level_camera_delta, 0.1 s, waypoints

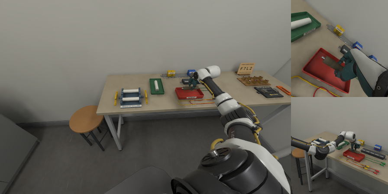R 363 516 639, 0 100 -1, -8 1 100, 11, tips 15 29 124, 15 65 125, 7 45 63, -10 43 56, -22 42 51. Base. Head -30 42. Camera 1440, 1 70 71, 100 -2 0

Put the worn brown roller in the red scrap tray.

R500503501501498500489t501514496i502486496m500500500r500500500l501499501 B500500500 E502500
